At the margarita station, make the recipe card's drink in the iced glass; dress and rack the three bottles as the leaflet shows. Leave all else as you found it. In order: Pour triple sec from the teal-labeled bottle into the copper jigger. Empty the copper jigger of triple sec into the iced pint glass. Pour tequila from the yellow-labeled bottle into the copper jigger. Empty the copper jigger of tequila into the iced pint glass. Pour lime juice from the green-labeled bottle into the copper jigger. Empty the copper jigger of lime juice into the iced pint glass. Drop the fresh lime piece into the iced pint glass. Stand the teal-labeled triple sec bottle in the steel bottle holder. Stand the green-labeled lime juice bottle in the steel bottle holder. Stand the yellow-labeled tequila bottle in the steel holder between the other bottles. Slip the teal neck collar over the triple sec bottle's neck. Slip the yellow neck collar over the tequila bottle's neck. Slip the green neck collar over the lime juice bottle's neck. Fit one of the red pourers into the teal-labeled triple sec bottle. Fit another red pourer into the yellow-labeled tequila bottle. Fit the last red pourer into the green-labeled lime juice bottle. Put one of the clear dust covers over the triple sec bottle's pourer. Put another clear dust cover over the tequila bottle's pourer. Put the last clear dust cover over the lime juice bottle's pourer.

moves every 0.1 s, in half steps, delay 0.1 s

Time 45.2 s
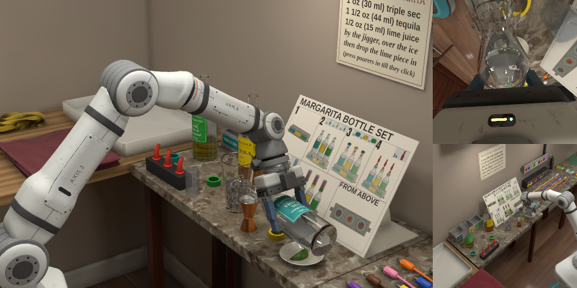C523 R544693595526589462583500556077e457603573

R498494500500500500500
R498494500
hold
hold
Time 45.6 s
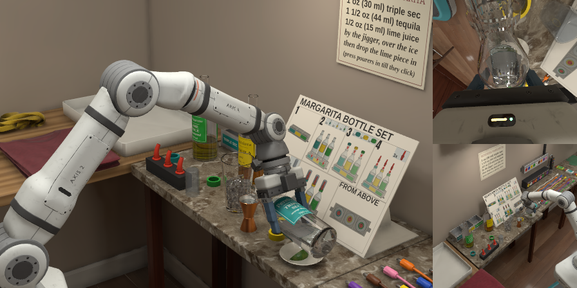C523 R543694595525590464583500556077e457603573

hold
hold
hold
hold
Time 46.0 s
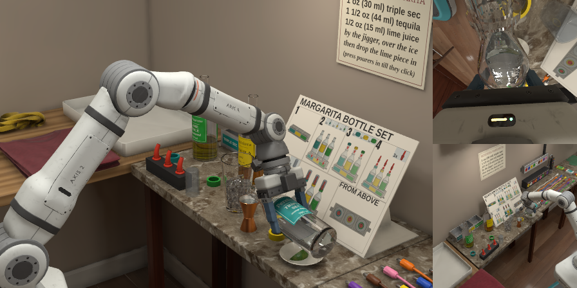C523 R543694595525590464583500556077e457603573

hold
hold
hold
hold
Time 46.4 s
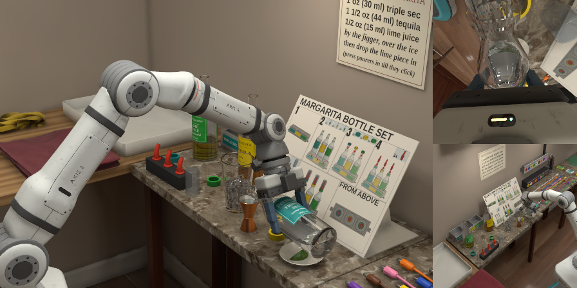C523 R543694595525590464583500556077e457603573

hold
hold
hold
hold
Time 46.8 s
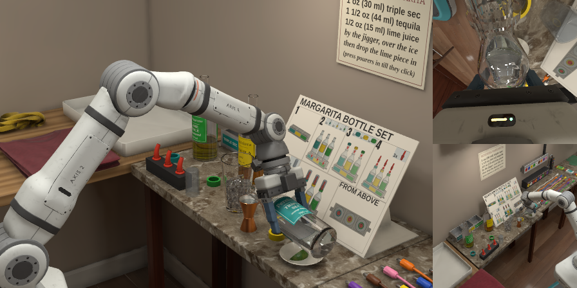C523 R543694595525590464583500556077e457603573

hold
hold
hold
hold
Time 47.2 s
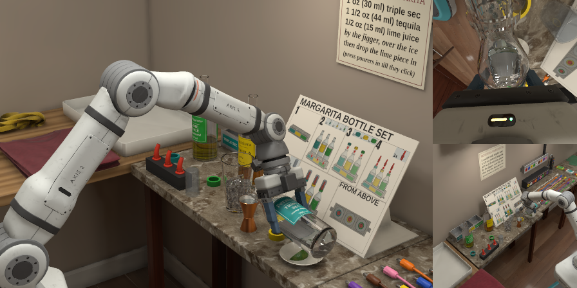C523 R543694595525590464583500556077e457603573

hold
hold
hold
hold
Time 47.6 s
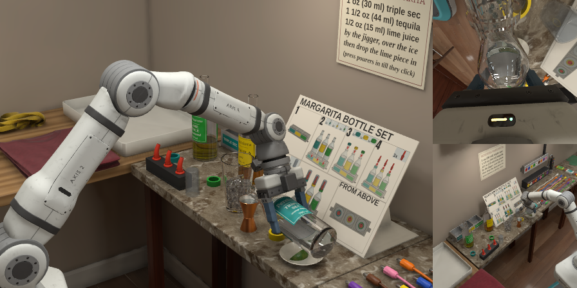C523 R543694595525590464583500556077e457603573

hold
hold
hold
hold
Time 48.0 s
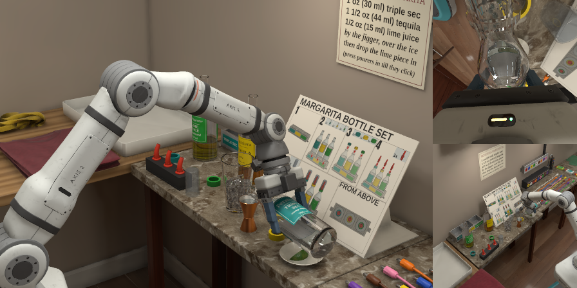C523 R543694595525590464583500556077e457603573

hold
hold
hold
hold
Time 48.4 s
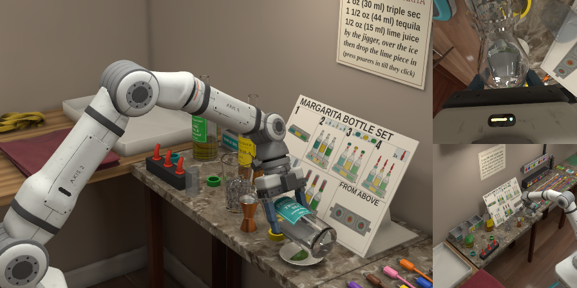C523 R543694595525590464583500556077e457603573

hold
hold
R498498502507500505500
R499498506515500511500
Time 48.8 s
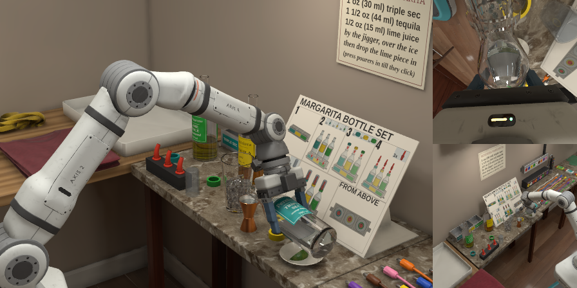C523 R543694595525590464583500556077e457603573

R498480511527500519500
R494456518534498525500
R488436529526484525500
R484432538511466520500
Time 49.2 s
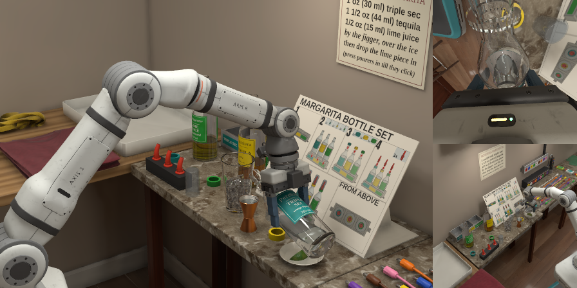C523 R542690598510598484582501557077e459602569

R482442547493452514500
R482450545484446510500
R483458545481444506500
R485458544481444506500
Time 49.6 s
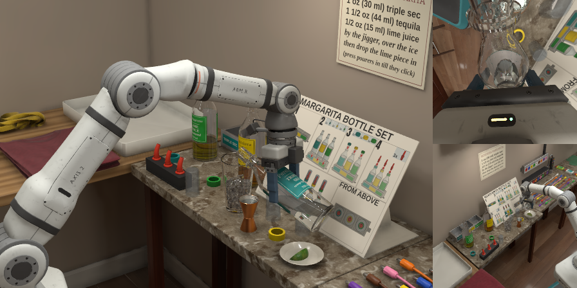C523 R539679607506598481558512581077e458603571

R485458544479442507500
R486458546479442505500
R486456548478444503500
R486454548478444503500
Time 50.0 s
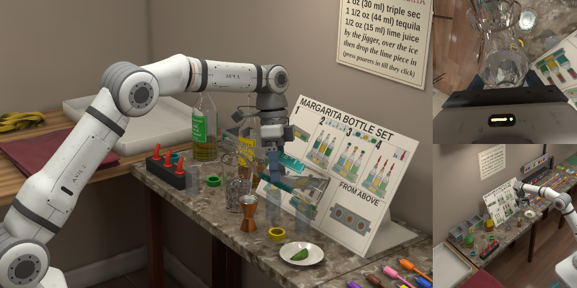C523 R537671616511595471520527594077e456605578

R487454550478444501500
R490454554478444501500
R490448556477444497500
R492448557476444495500
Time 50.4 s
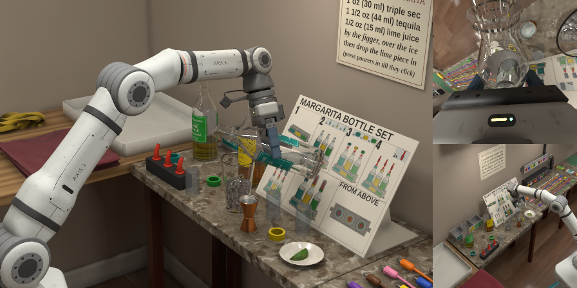C523 R534662627522590463482541589077e453607586

R491446561476444493500
R494446565476444493500
R496444571477444489500
R496444573477446487500
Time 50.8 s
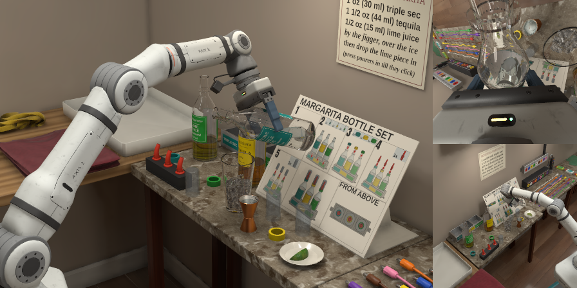C523 R533652640541582460452556567077e449609593

R495442577478446483500
R495444579478446483500
R494444581477448481500
R492446584477448479500
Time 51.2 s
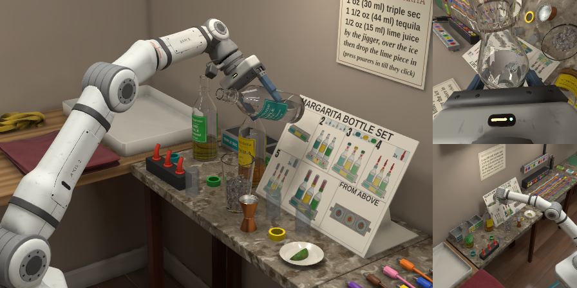C523 R533641655563571467438571534077e443610599

R491452586475448479500
R488454585475448479500
R486460583475450479500
R482468584473450480500
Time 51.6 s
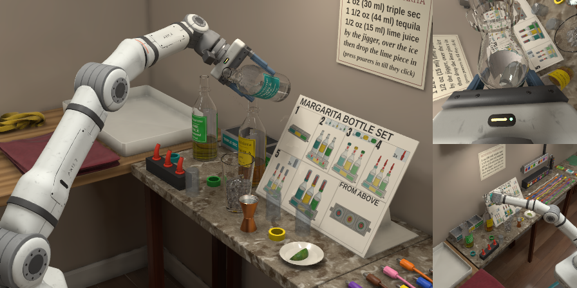C523 R531633671579558480441581502077e438612604

R480476583469452480500
R479484581467452481500
R478494577467454481500
R476506573465454481500
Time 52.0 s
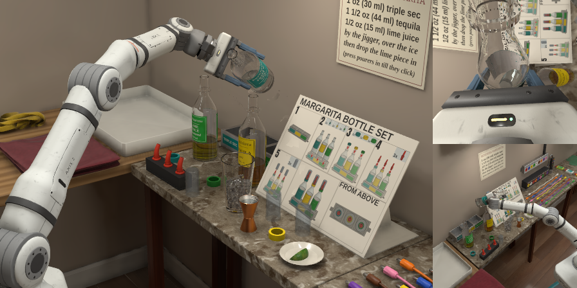C523 R527628690590543500461583461077e434613607

R474518567462456484500
R475526563460458485500
R476536557460460487500
R477546552458460487500
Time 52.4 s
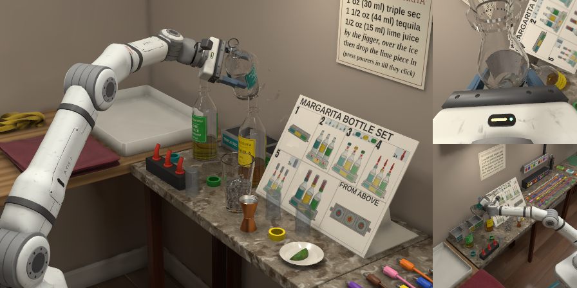C523 R523632702592536515483573433077e431613609

R478556546457460489500
R479564542457462489500
R480574537457462489500
R481584533457460491500
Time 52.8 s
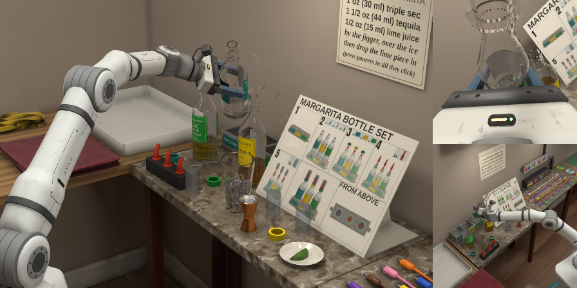C523 R518643713589536529510548413077e430615610

R484594528457458493500
R485600526458458495500
R485602524460458495500
R486598522464462496500
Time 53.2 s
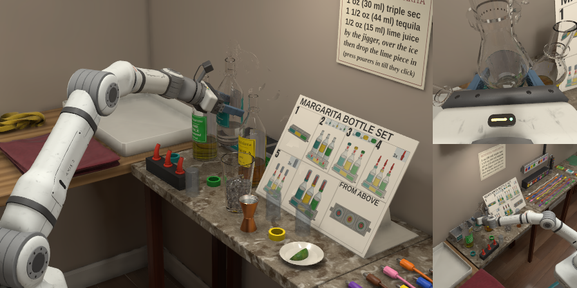C523 R515666720579544543541515410077e432618612

R491586512475472498500
R495570505485486499500
R496548501496494499500
R498528498
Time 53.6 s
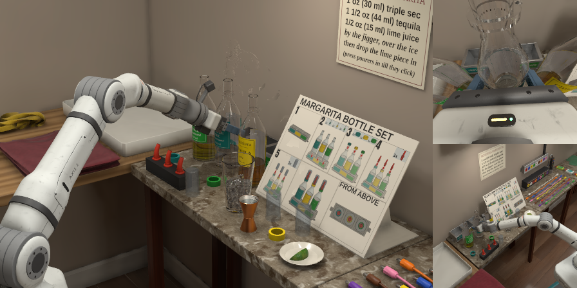C523 R513683723572550548556499417077e435623615

R497510497500500500500
hold
R498496498
hold
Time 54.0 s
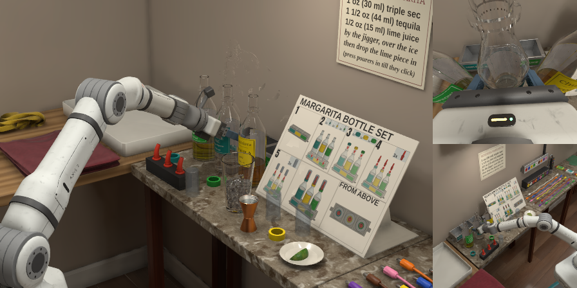C523 R513686723572550548556499417077e435624616

R500498500502500500518
hold
hold
hold
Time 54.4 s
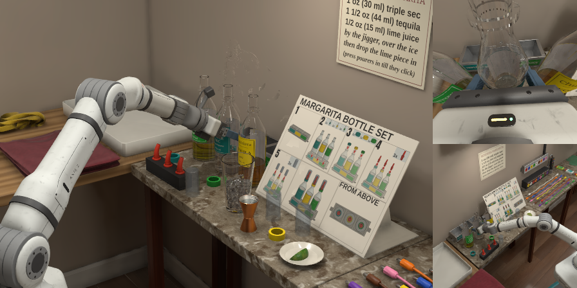C523 R513686723572550549556500417084e435624616

hold
hold
hold
hold
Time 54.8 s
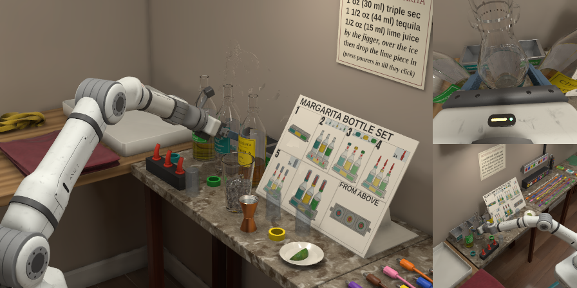C523 R513686723572550549556500417095e435624616

hold
R488488492
R475472481
R454448467
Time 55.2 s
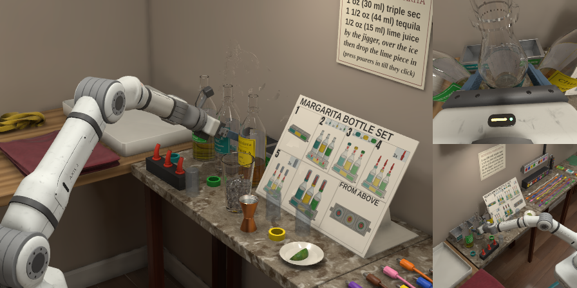C523 R512685722572550549556500417095e435623615

R441438456500502502460
R437442438498504502460
R441460419497510503460
R458494397495518505500
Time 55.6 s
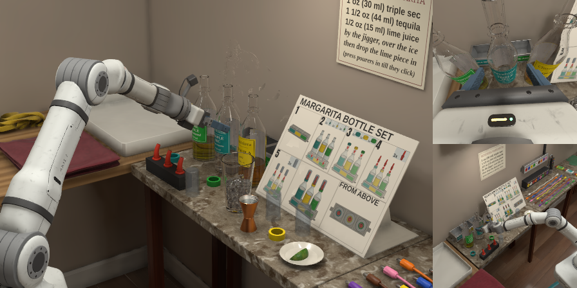C523 R500674712572550548555500416090e428610607

R475522381496524509464
R485540372496526509500
R489542369495526507500
R493542368497526505500
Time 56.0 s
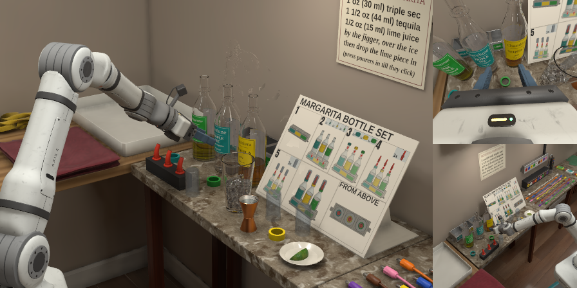C523 R495678688576555535541501409054e422598595

R501542369497524505500
R511540368497522503500
R518540371497520503500
R527538373496520501500
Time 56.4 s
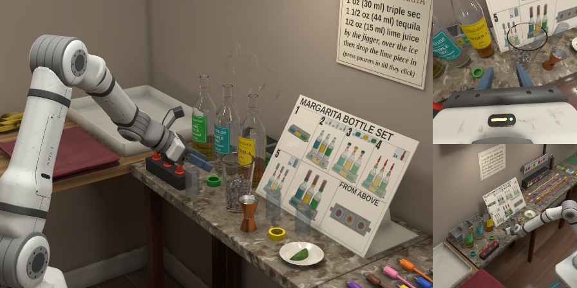C523 R495686662579557523527500404050e421592586

R535536375498520500500
R543532384498520500500
R546528397500520500500
R539522426500516500500
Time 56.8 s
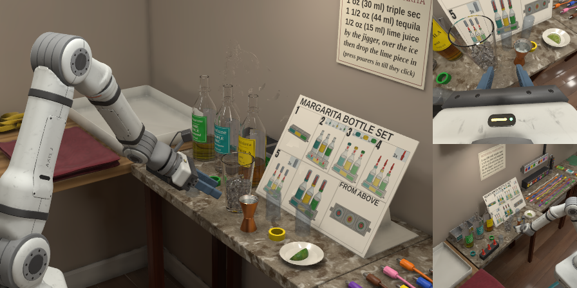C523 R502693637581557511514500401050e423589579

R526516451500512500500
R513506477
R504502491
hold
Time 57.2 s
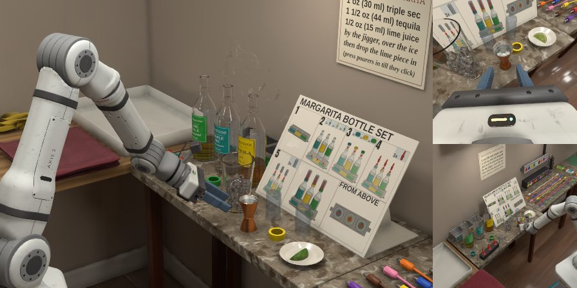C523 R507695628582557506507500400050e427589578

hold
R513510503
R526522504
R542534505
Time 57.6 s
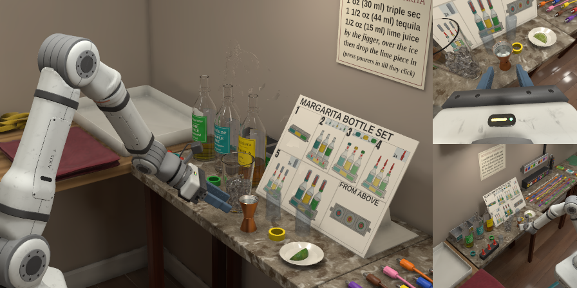C523 R509697629582557506507500400050e428590578

R548538505
R552540505
R552538505
R544530502
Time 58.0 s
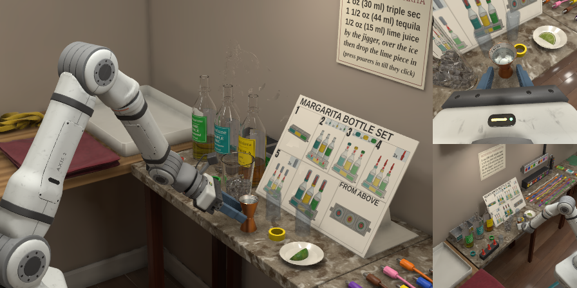C523 R519705630582558506507500400050e436595583

R533522503
R517512502
R506504501
hold
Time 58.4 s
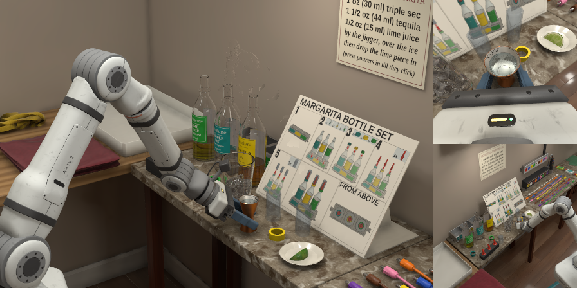C523 R524709630582558506507500400050e441600586

R500498500500500500497
hold
hold
hold
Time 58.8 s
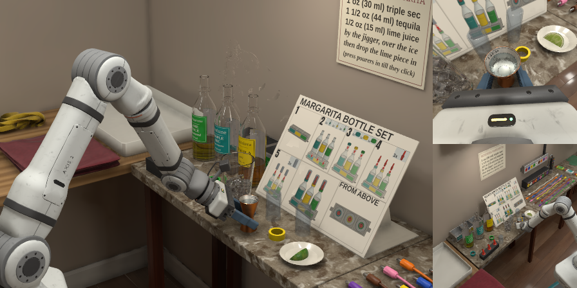C523 R525709630582558506507500400047e441600586

R498500500500500500497
hold
R500500500500500500497
hold
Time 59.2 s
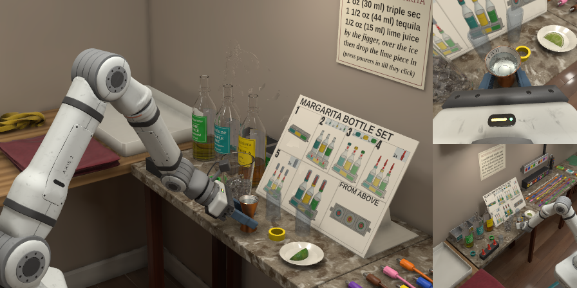C523 R524709630582557506507500400044e441600586

R500500498500500500497
hold
R500498500502500500497
hold
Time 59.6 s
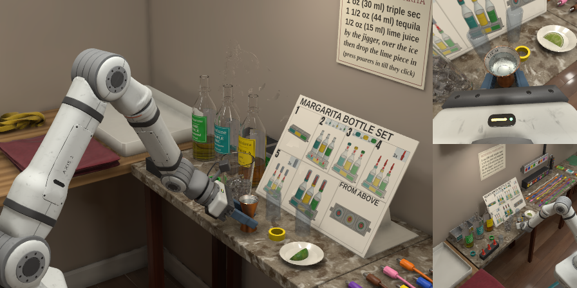C523 R524709630582557506507500400035e441600586

R500500500500500500497
hold
R500500500500500500497
hold
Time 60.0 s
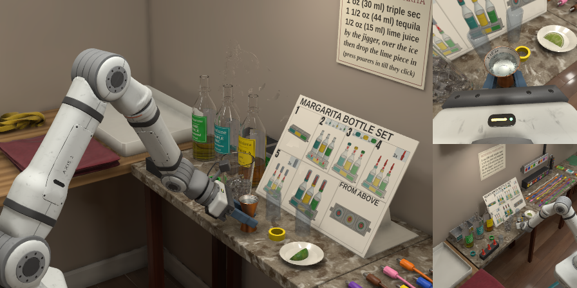C523 R524708630582557506507500400031e441600586

hold
hold
hold
hold
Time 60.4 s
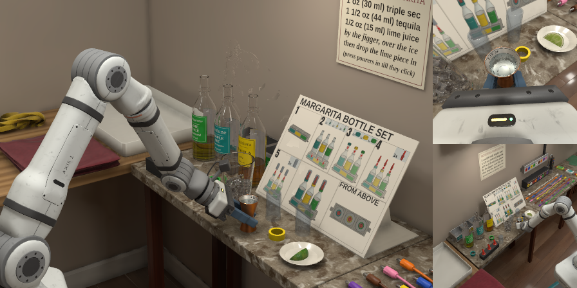C523 R524708630582557506507500400031e441600586

hold
hold
hold
R500488500
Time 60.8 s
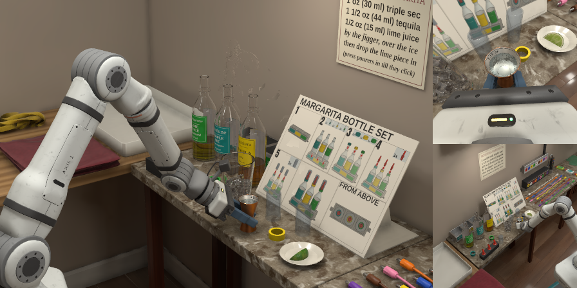C523 R524708630582557506507500400031e441600586

R498472500
R494444501
R488422503
R481402508
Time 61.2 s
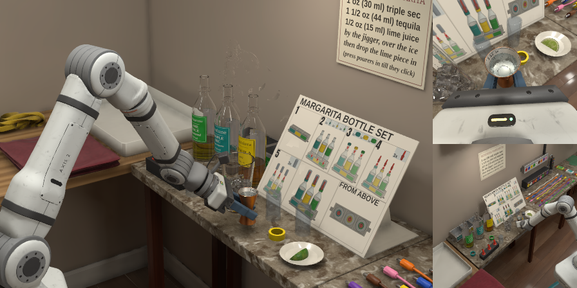C523 R524701630582557506507500400031e439597583

R478390513500502500500
R478384519
R481390525500502500500
R485410534
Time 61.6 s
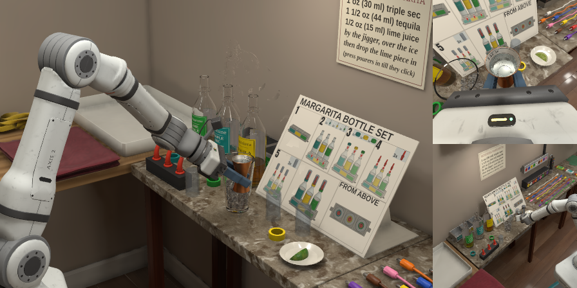C523 R519679633582557505506500400031e429589574

R487434544
R489464558500498500500
R492486563
R496500554500498500500
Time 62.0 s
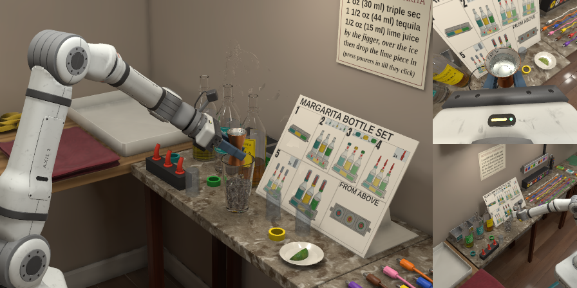C523 R517667643582557506507500400031e424587573

R498502537
R498500517
hold
hold
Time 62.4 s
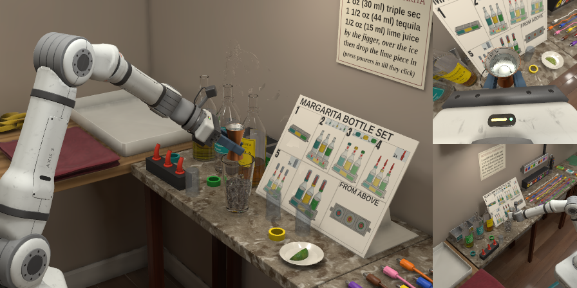C523 R516668650582557506507500400031e425589578

hold
hold
hold
hold
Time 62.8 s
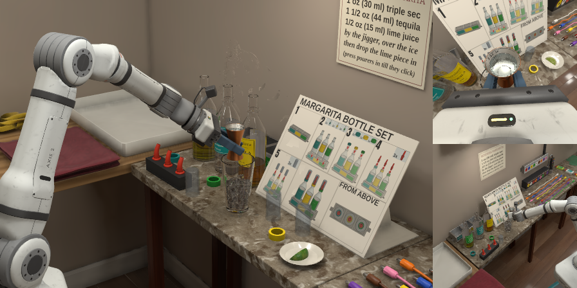C523 R516668649582557506507500400031e425589578

hold
hold
hold
R499500496494500499500
